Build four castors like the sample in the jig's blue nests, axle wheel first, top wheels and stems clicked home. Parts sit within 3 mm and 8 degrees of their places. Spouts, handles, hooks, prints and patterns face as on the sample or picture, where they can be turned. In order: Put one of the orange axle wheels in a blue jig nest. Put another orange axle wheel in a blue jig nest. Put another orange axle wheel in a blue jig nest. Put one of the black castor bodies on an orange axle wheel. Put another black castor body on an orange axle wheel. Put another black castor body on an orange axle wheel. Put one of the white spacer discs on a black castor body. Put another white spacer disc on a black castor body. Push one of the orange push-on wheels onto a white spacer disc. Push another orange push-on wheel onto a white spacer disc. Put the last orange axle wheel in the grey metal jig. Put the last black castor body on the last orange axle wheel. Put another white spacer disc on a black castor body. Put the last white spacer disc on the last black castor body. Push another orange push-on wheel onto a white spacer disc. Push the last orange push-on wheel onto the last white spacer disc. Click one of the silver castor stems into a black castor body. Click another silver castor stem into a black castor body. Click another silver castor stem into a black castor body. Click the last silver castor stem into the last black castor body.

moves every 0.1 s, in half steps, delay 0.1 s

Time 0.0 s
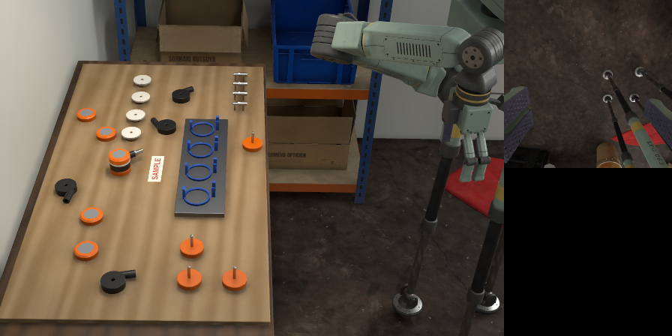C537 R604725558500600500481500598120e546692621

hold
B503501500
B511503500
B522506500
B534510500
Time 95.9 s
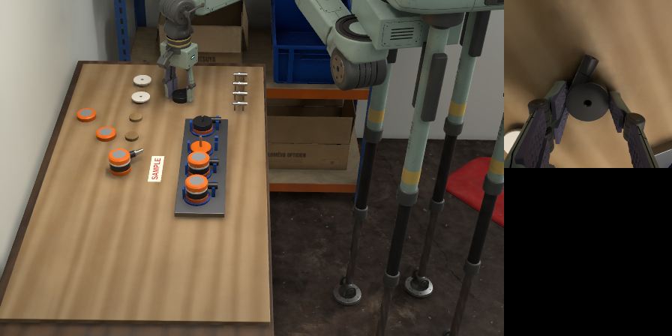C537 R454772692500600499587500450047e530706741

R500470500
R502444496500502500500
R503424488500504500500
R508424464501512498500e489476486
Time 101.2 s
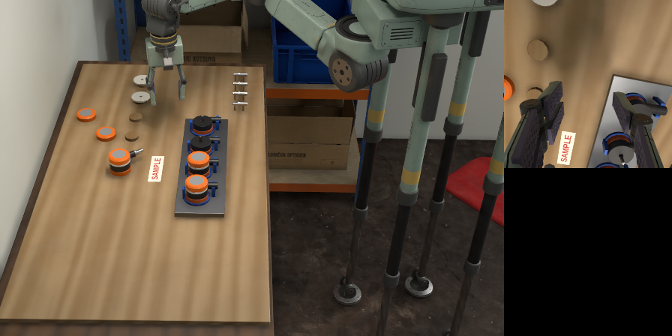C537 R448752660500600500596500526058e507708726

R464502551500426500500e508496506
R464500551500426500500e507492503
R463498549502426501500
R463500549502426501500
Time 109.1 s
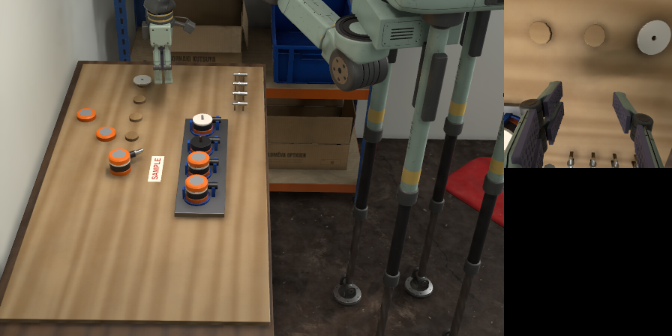C537 R443752689501600499495501600058e518712736

R435502584
R438512577
R446522570
R466528543
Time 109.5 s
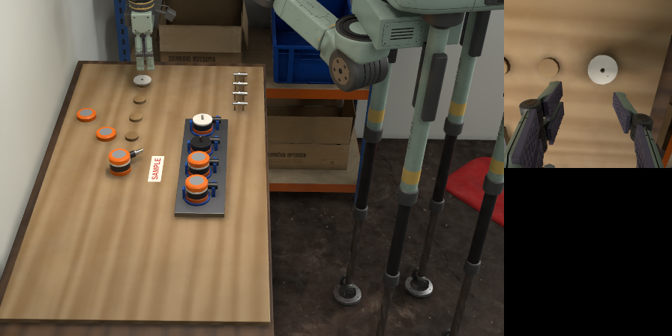C537 R430754707501600499496501600058e514713733

R483530521
R494520504
hold
hold
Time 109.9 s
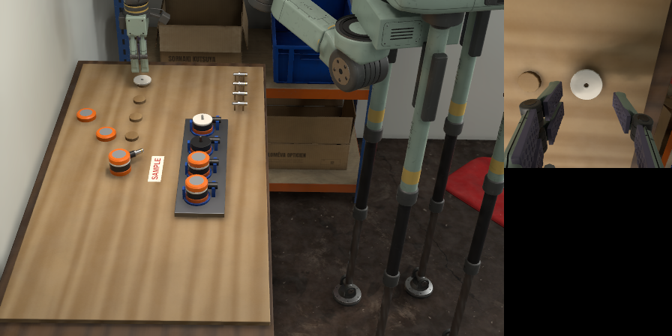C537 R426759711501600500496500600058e512715733

hold
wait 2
R498500499
hold
hold
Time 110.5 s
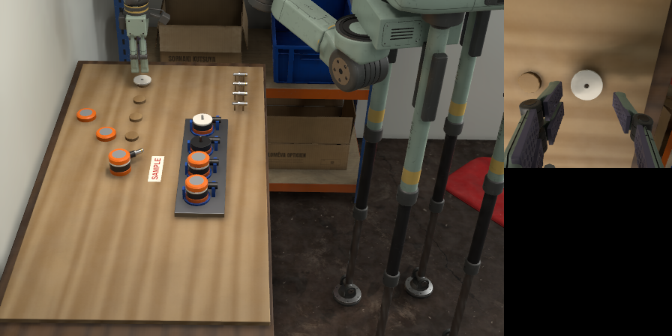C537 R426759711500600500496500600058e512715733

hold
R501510498
R502524496
R503542499
R503550499
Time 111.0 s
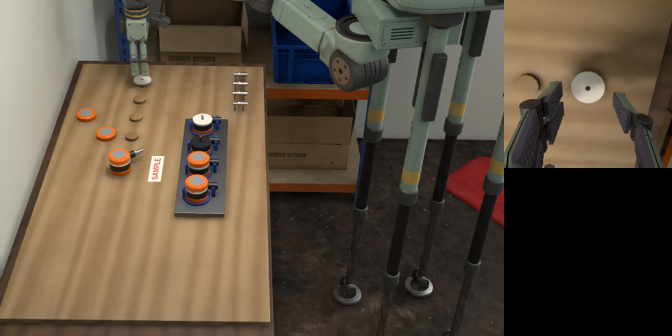C537 R426762711500600500496500600058e512717733

R500542500
R500528500
R502514501
hold
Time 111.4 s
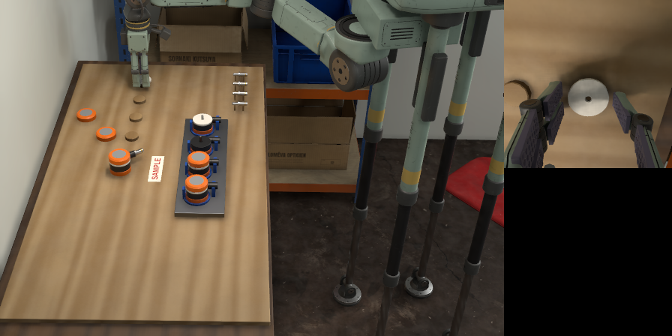C537 R426770711500600500496500600058e513721734

hold
R500500500500500500486
hold
hold
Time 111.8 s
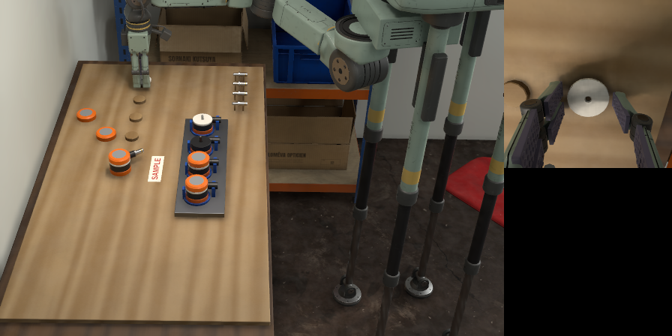C537 R427770711500600500496500600055e513721734

hold
hold
hold
R498486499
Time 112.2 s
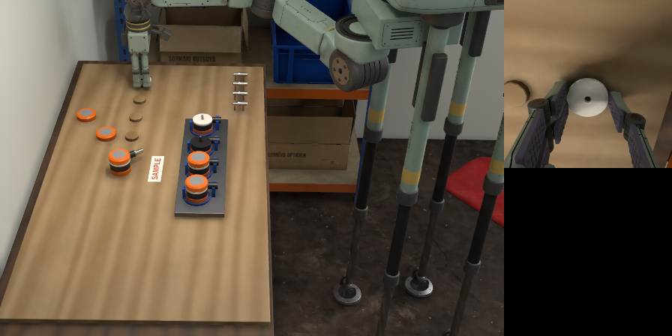C537 R427770711500600500496500600047e513721734

R501468498
R503440493
R511424481
R526430450
